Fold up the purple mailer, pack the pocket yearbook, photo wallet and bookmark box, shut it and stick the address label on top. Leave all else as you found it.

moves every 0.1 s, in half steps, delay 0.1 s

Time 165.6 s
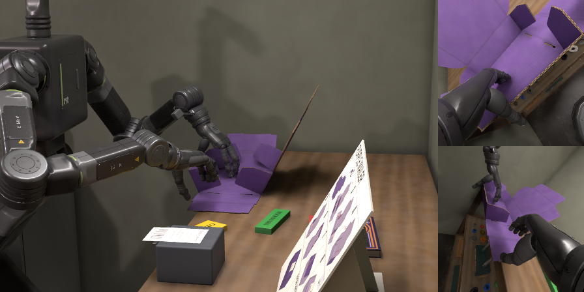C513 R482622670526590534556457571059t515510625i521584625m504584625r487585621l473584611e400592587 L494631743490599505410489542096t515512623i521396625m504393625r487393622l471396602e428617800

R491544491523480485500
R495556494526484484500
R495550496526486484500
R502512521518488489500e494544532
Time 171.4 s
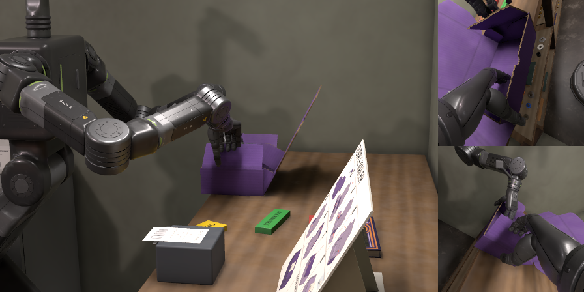C513 R500609698506596526521474594059t515509624i521581625m504584625r487585621l473584611e440581609 L501631750495599510449488585096t515512623i521396625m504397626r487393622l471396602e434608807

R507520528471500506500i500505500m500502501
R506522522470500508500 Lm499492500
R506526519471500506500i500506500 Lm499492499
R503532512480500503500 L500510500504502505500m499491499
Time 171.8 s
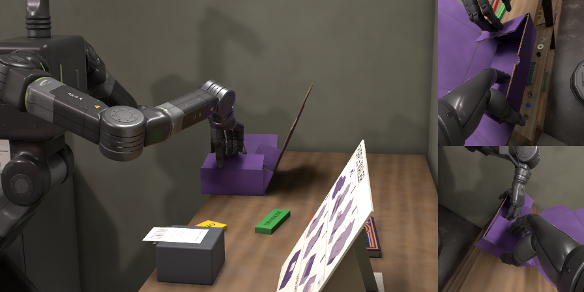C513 R501612703502600509522491597059t515509624i521582625m504583625r487585621l473584611e447575617 L501631750495599510449489585096t515512623i521396625m504396626r487393622l471396602e434608807

R503536510i500506500l501499500 L500510500t499500499
R502530504m499504501l500503499 Lm499491499
Rm499506501
R500514497i500501500 Lt501501500
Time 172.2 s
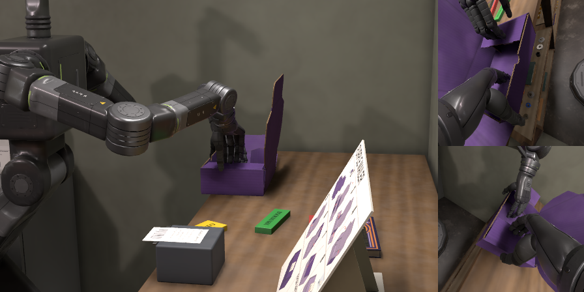C513 R501616705501600501522499598059t515509624i521587625m504580624r487585621l474582611e449575621 L500631750495599511450488586096t514511622i521396625m504395625r487393622l471396602e435608807

Ri500497500m499509502 Lt501501501m500490499
Rm499510502
Ri500496500m500511503
Ri500496500 Lm499490499
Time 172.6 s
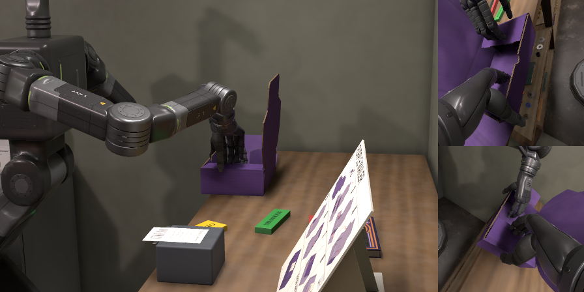C513 R501616705501600501522499598060t515509624i521587625m504581624r487585621l474584611e449575621 L500631750495599510450488586096t515513623i521396625m504395625r487393622l471396602e435608807

Rm500510503
Ri500497500 L501500496502498504500i500505501m500502500r500505500l501503502
Ri500499500m500510502 L500474493499494502500i500510501m500510500r500510500l501507504
Ri500501500 L500440490497490498500i500511500m500513500r500511499l501508504
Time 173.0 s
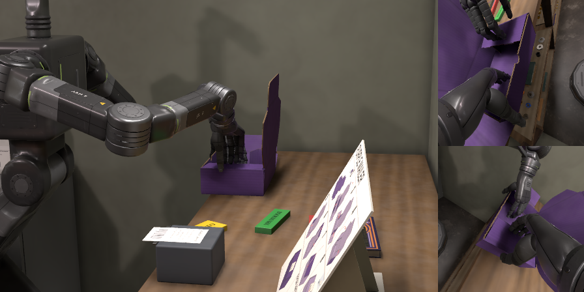C513 R501616705501600501522498598059t515509624i521583625m504584625r487585621l474584611e449575621 L500631750494599510450488586096t515513623i521397625m504392625r487394622l472396602e434608808

L493406492490486493500m500512500r500510499l500508504
Rm499509502 L490394503487484491500i500507499m500512500r500511500l500508503
L498398523485480489500i500504500m500511500r500506500l500507503e505484514
L514414545487478491500i500505500m500505500r500506500l500507502
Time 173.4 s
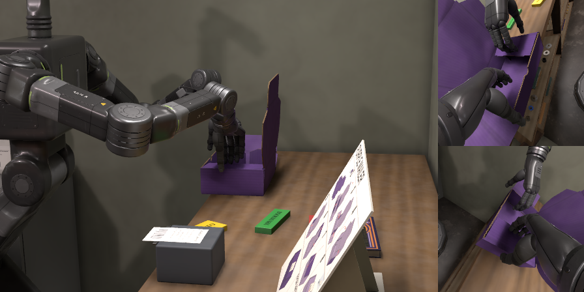C513 R501616705501600502522498598060t515509624i521584625m505585625r487585621l474584611e449575621 L500616749498600504442495581089t515513623i521409625m504407625r488408621l472406607e437606809

Rm498508502l500499500 L531436572489474492500t500499500i500501500r500504500
Rl499503499 L543450591491472491500t500485504i500507500m500502500
L549458600491472491500t500495501i500501500m500501500r500501500
L547470599493474492500t500492501i500502500m500503500r500501500
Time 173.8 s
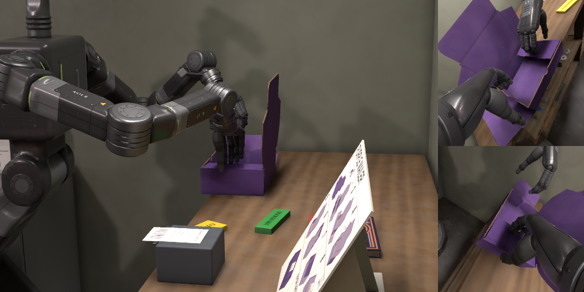C513 R501616705501600502522498598060t515509624i521584625m504585625r487585621l474582611e449575621 L505602761504600496429506570081t515510624i521414625m504413625r488414622l472413609e435602814

L541496594493476492500t500492499
L535524588498478493500t500491499
L530538584498478493500t500490500e466514510
L532536585498478493500t500492501i500505500m500503500e470514503
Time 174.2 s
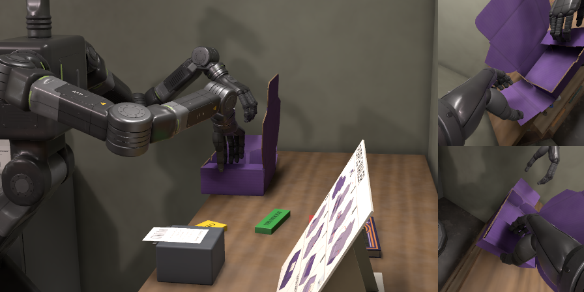C513 R501616705501600502522498598060t515509624i521584625m504585625r487585621l474583611e449575621 L513601780510599492419513557067t515497625i521416625m504416625r488415622l472413609e431600819

L530536584496480495500t501477499i500513499m500507499
L527540574498482496500t500498500i500499500m500499500
Rm499507502 L515548543t500503499m500497500
L507554515501496498500
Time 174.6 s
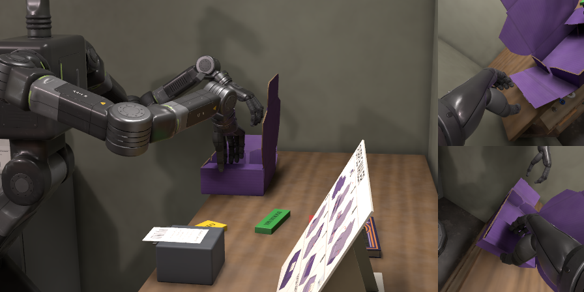C513 R501616705501600501522498598060t515509624i521584625m504585625r487585621l474583611e449575621 L520608796515599492412517545044t516481625i521424625m504420625r488415622l472413609e426602820

Rm500507502 L500556500
L500542490501504498500
L495508469500516497500
L494474451496528495500
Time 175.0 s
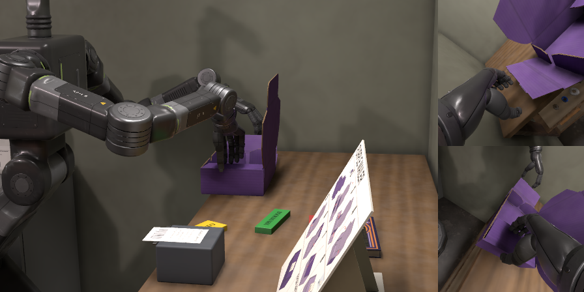C513 R501616705501600502522498598060t515509624i521584625m504585625r487585621l474583611e449575621 L520618798516598492412517544060t515491624i521416625m504416625r488415622l472413609e422606818

L492460443496534495500
L493466445498536496500i501500500
L492476450498538499500
L495476456498538499500
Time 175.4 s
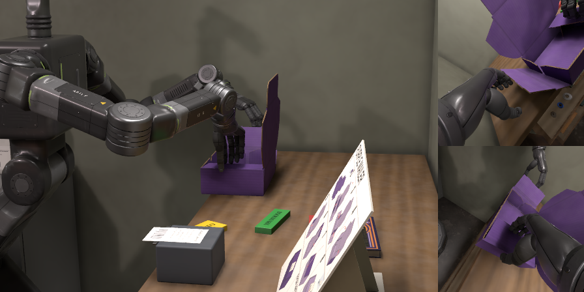C513 R501616705501600501522498598060t515509624i521584625m504585625r487585621l474583611e449575621 L519613788517598487424521561060t515491624i520416625m504416625r488415622l472413609e425604818

Rm499507502 L494476461497538498500
L495476462497538498500
L495478462497538498500
L497484463498538499500
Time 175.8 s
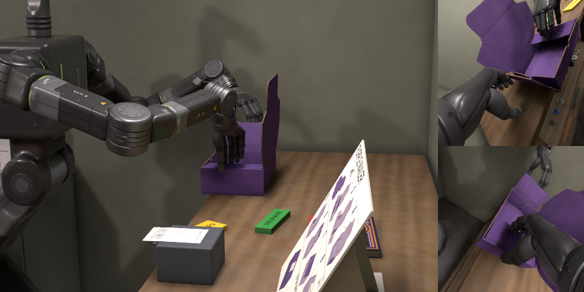C513 R501616705501600502522498598060t515509624i521584625m504585625r487585621l474583611e449575621 L518609780514597481442524578060t515491624i521416625m504416625r488415622l472413609e431602817

L500490466498538499500
L501496468496538499500
L501498468496538499500
L501498471496538499500
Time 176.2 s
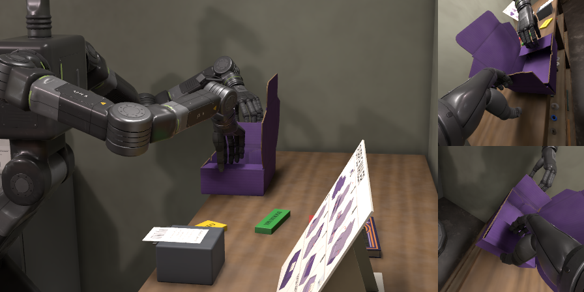C513 R501616705501600501522498598060t515509624i521584625m504585625r487585621l474583611e449575621 L517607774510597477464525590060t515491624i521416625m504416625r488415622l472413609e439599814

L502496470498538499500
L501498471498538499500
Rm499507502 L497500473497538500500
L494502478494536501500
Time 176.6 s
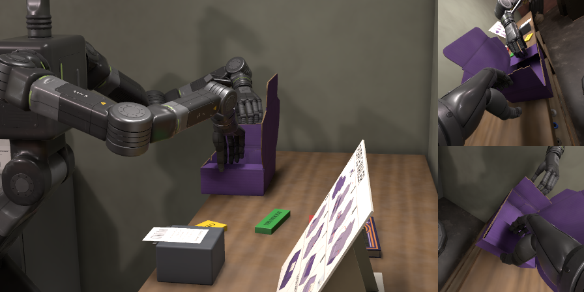C513 R501616705501600501522498598060t515509624i521584625m504585625r487585621l474583611e449575621 L518606768503596473489527596060t515491624i521417625m504416625r488415622l472413609e447596809

L491500479494538501500e530480482
L490502476498536499500e527476490
L491508471504528498500i501497500e520476497
L490514466511516498500e510486500
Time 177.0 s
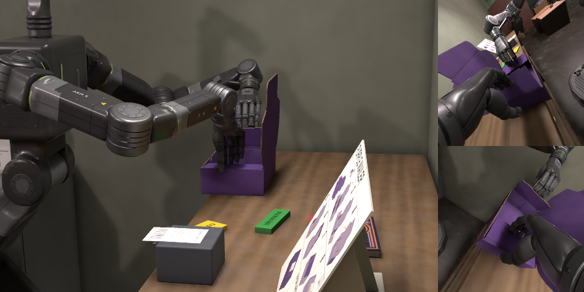C513 R501616705501600502522498598060t515509624i521584625m504584625r487585621l474583611e449575621 L516607764496595470513530594059t515491624i521418625m504416625r488415622l472413609e453592805

L489518460520508497500i501496500e504496498
L489522460529502494500i500495500
Rm499507501 L491524464535500493500i500495500
L494524474533498492500i500495500
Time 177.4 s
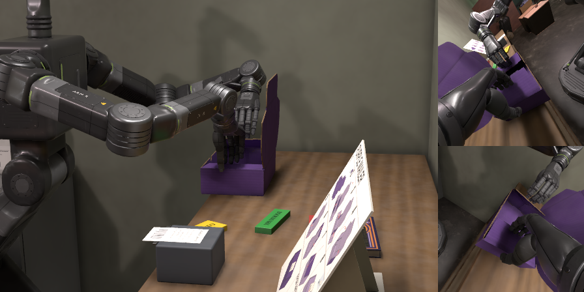C513 R501616705501600502522498598060t515509624i521584625m504584625r487585621l474583611e449575621 L514610758496598482521519596059t515491624i522417625m504416625r488415622l472413609e455590805

L498518486524500495500
L498520496515500496500
L499528502
R501506496 L499534502i500502500
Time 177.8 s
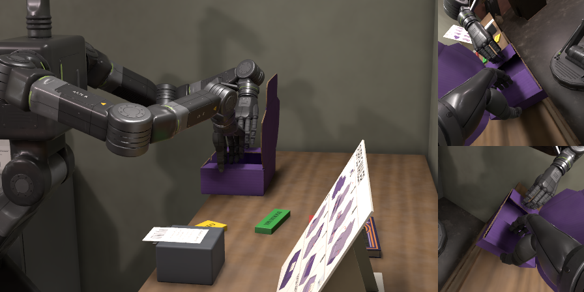C513 R501616705501600502522498598061t515509624i521584625m504585625r487585621l474583611e449575621 L514615755500600499522501598062t515491624i521413625m504416625r488415622l472413609e455590803

R506490492m499505502 L500522503i500503500
R511478488496498502500
R509480491
R501494496m500499500
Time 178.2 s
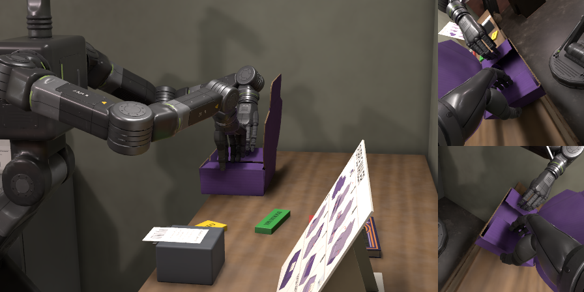C513 R503615704500600500521500598063t515509624i521584625m503590627r487585621l473584611e450574621 L514619756500600500521500598061t515491624i521415625m504415625r488415622l472413609e454592803

R495514494m500497500
R494524491m500496499 Lm500501501
R495530489m500496499
R497526490m501496499
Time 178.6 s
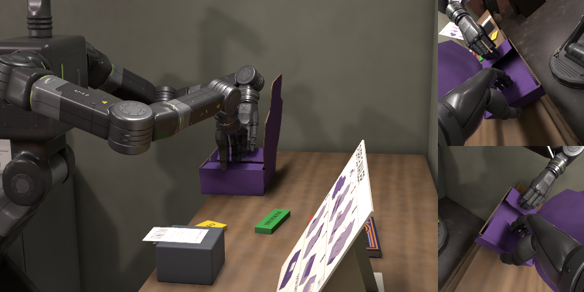C513 R503616703500600500521500598062t515509624i521584625m503589626r487585621l473584611e450574621 L514619756500600500521500598061t515491624i521415625m504415625r488415622l472413609e454592804

Rm501495499
Lm500501500
R498502496m501494500
Rm500494500
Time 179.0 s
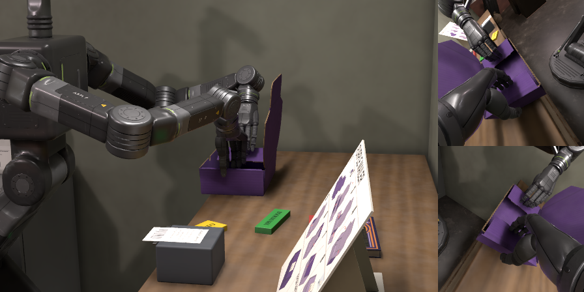C513 R503619702500600500521500598062t515509624i521584625m504588625r487585621l473584611e449576620 L514619756500600500521500598060t515491624i521415625m504415626r488415622l472413609e454592804

Rt500502500i500498500m500496500r500498500l499505498 Lt500498500i500502500m500503499r500502500l500501500
R496508495t500505500i500495500m500494500r500495500l499502499 L498506499t500495500i500505500m500506499r500505500l500505500
R498516493i500495500m500495500l499502499 L499514502i500505500
R496524492t500505500i500495500r500495500l499502499 L498520503t500495500i500505500m500505500r500505500l500504500
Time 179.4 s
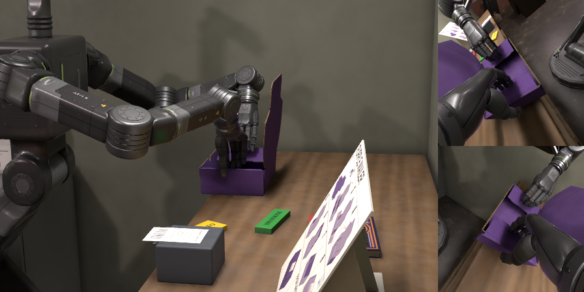C513 R503619702500600500521500598060t515511624i521583625m504587625r487583621l473584611e449576620 L514619756500600500521500598058t515489624i521417625m504416625r488417622l472415609e454592804

R497524490t500504500i500495500m500495500r500495500l499503498 L499522504t500496500i500505500m500505500r500505500l500504500
R496524492t500504500i500495500m500495500r500495500l499503498 L499522504t500496500i500505500m500505500r500505500l500504500
R498524493t500504500i500501500m500501500r500495500l499507498 L499522504t500496500i500499500m500499500r500505500l500504500
R498522493t500504500i500501500m500502500r500501500l499508498 L499522504t500496500r500505500l500504500
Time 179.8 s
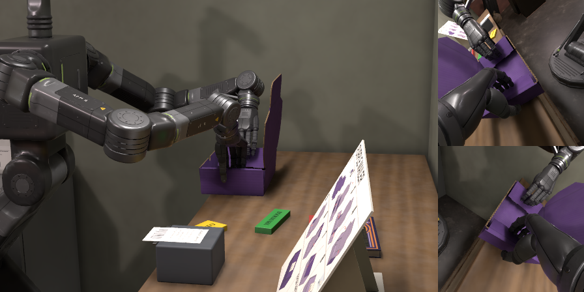C513 R502624701500600500521500598050t515516624i521580625m504582626r487577621l473583611e448578620 L514623756500600499521500598047t515484624i521423625m504421625r488423622l472421609e453593804

R499520492t500504500 L499522504t500496500r500505500l500504500
R497518490t499504500r500502500e496502495 L499520504t500496500r499500500l500504500
R496520492t499504500 L499518504t500496500r500499500l500505500
R496518492t500504500 L500518507t500496500l500505500
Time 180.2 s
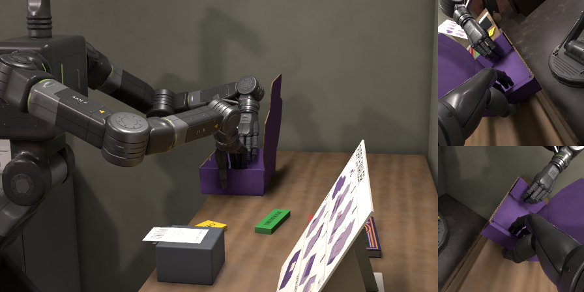C513 R502628700500600500521500598047t515521625i521581625m504584626r487578621l472590609e447580620 L515627757500600499522500598045t515479624i521420625m504418625r487427622l472425609e452594804

R497518490t500503500r500500501 L500516507t500496500l500505500
R497514490t500503500 L500514507r500501500l500505500
R497510490t500503500 L499510504t499497500r500501500l501501500
Rt500503500r500499500 L499506504t499497500r500500501
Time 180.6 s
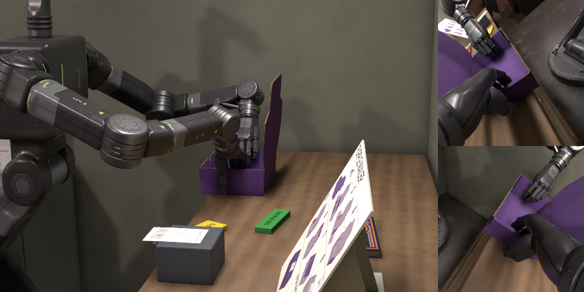C513 R502631699500600500521500598043t515525624i521581625m504584626r487579622l472590609e446581619 L515631759500600499522500598041t516475624i521420625m504418625r488425621l472431609e452595804

R498502493t500503500 L499502504t500497500r500499500
Rt500503500 Lt500497500
R498500496 Lt500497500r500501500
R498500496t500503500r500499500 L499500504t500497500r500501500l500501500
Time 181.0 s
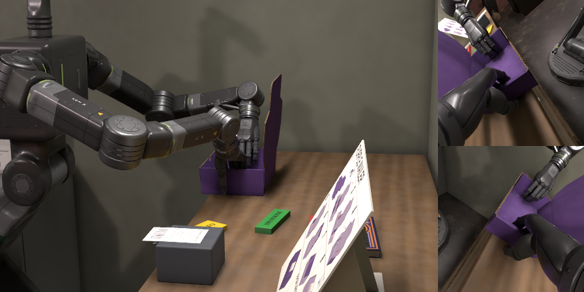C513 R502632698500600500521500598039t515529624i521582625m504584626r487580622l472590609e446581619 L515632759500600500522500598037t515471624i521420625m504418625r487423622l473429609e452595804

R496500495 Lt500497500
R496500495t500503500i500499500 Lt500497500l500500499
Ri500499500r500499500 L499500504r500501500
R499500494i500499500r500499500 Lt500497500
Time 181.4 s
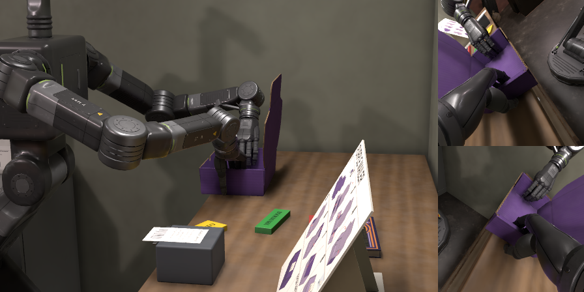C513 R502632698500600500521500598037t515532624i521583625m504584626r487581622l472590609e445581618 L515632760501600499522500598034t515468624i521420625m504418625r487423622l472428609e452595804

R498500493t500502500 L499498504t500497500r500501500l500501500
Rt500502500i500499500r500499500 L499498504r500501500l500501501
R496500495t500502500i500499500r500499500 L501498506t500497500
Rt499502500i500499500r500499500 Lr500501500l500501500
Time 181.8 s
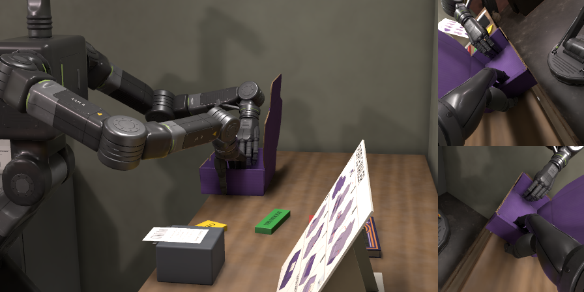C513 R502632697500600500521500598036t516534624i521585625m504585626r487583622l472590609e445581618 L515632760500600499522500598031t515465624i521419625m504418625r487421622l472426609e452595804

Rt499502500i500499500r500500499 L499500504t500498500i499500500l500501500
R498500496t500502500m500499500 Lt500497500l500501500
Rt500502500i500499500 Lr500501500
Rt500502500m500499500 Lt499497500l500501500
Rt500503500r500499500 Lt499497500
Rm500499500 Lr500501499
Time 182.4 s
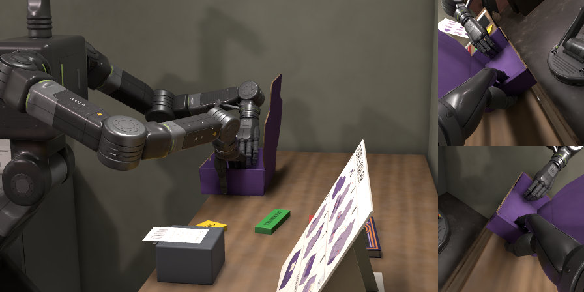C513 R502632697500600500521500598034t515537624i521586625m504586626r487585621l472590609e445581618 L515632760500600499522501598028t515461624i521418625m504418625r487420622l472425609e452595804

Rt500503500 Lt500500499i500501500l500496500
Rt500503500 Lt502484493i500510499m500505499r500503499
Rm500499500 Lt504471484i500519497m500510498r501505500
Rt500503500 Lt505464479i500524496m501513498r501506500l501500500
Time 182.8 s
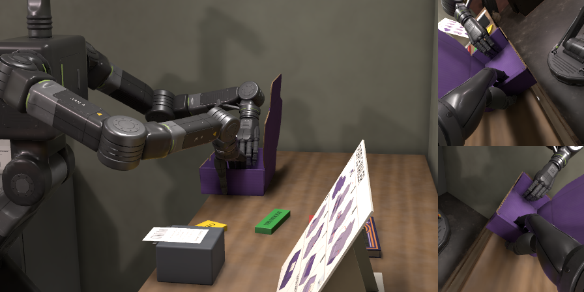C513 R502632697500600500521500598031t515541625i521586625m504586626r487585621l472590609e445582618 L515632760500600499522500598025t515458623i521418625m504418625r487420621l472422609e452595804

Rt500507497i500495500m500498499 Lt505466480r501507500l500502500
Rt502519492i499488500m500494499r501497500l500499500 Lt505468481r500507499
Rt504531483i499481498m500490498r501495500 Lt504469482i499521496m500510498r500507499
Rt505536478i499477497m500488498r501494500l500498501 Lt504470482i499519496m500509498r500506499l500502500
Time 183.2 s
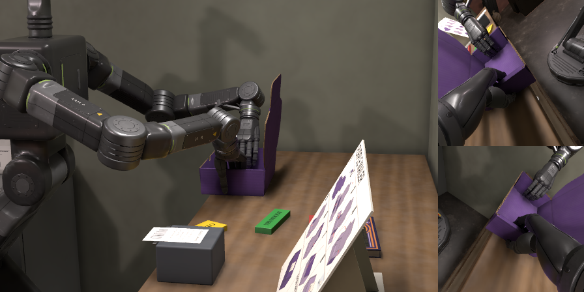C513 R502632697500600500521500598025t515545623i521583625m504585625r487584621l472589609e445581618 L515632761500600500521500598012t516452621i521425625m505424624r488425621l473423609e451595804

Rr500494500l500497501 Li499518496r500506500l500502500
Rt506537478i500478497m501490499 Lt504473484i499515496m500505499l500502500
Ri500481497r500495500l500499500 Lt504472484i499516496m500506499l500502500
R498496503r500495500 L498494493r500504499l500502500
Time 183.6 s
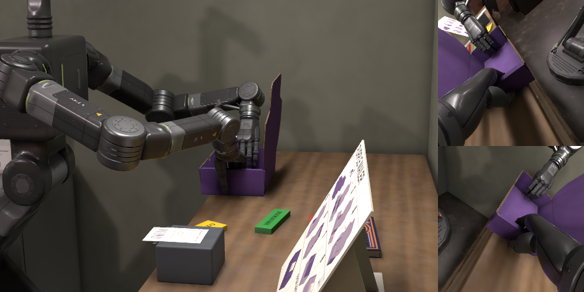C513 R502632696500600499521501598014t515548622i521577625m504578624r488578621l472587610e445582617 L515632762500600500521500598004t516448621i521430624m504429624r488429621l473425609e451595804

R496496502t505532479r500495499 L498494496t505471482l500502500
Rt505530480m500496499r500499500l500499500 Li500516495r500504499l500502500
Rt504532482i499483496m500494499r500495499 Ll500502500
Rt504530483 Lm500506498
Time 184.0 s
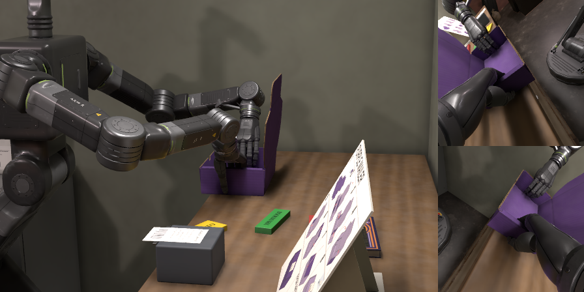C513 R501632695500600499521501598006t516554621i521574625m504575624r488575621l472586610e444582617 L515632762500600500521500598004t515448622i521430625m504429624r487429621l473427609e451594805

Rm500495499l500499500 Lt504471482l499500500
Rt505530482r500496500 Ll500499500
R505494494i500484496 L501496481
R516494472 L510496465
